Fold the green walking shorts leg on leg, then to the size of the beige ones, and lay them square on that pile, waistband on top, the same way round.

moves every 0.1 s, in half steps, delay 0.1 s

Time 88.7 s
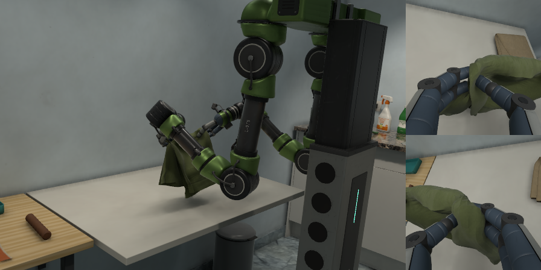C512 R505591670427568509539530587006t500478644i512500644m488500646e613601636 L472591636480568571580469551002t500510643i512492647m488489645e536601554

B507427505
B506428505
B506429506
B506431506
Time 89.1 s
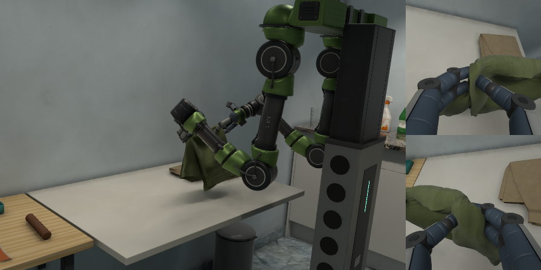C512 R522591694427568508538530587006t500478644i512500644m488500646e630601662 L490591659479568570579470553002t500510643i512492647m488489645e555601579

B507434505
B506438505
B506441505
B505446504
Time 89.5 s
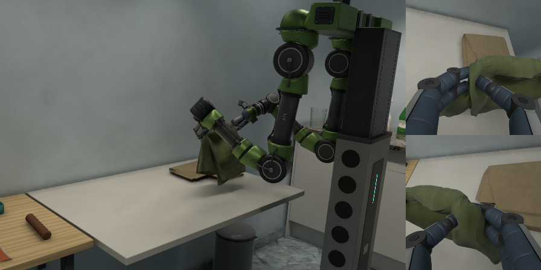C512 R534591713427568507537531588006t500478644i512500644m488500646e641601679 L503591678478568570579470554002t500510643i512492647m488489645e567601595

R501498496502500501500 B504451504
R501498496 B504456503
B504462503
B503468502
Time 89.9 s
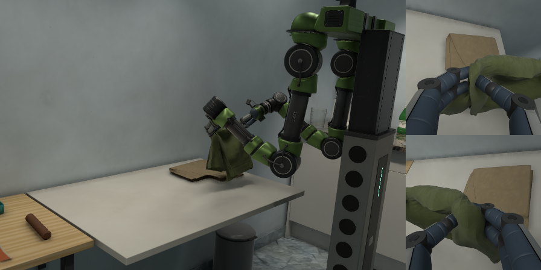C512 R546591731427568506536530588006t500478644i512500644m488500646e655601701 L515590695477568570578470555002t500510643i512492647m488489645e582601616

B502475502
B501481502
B501488501
hold
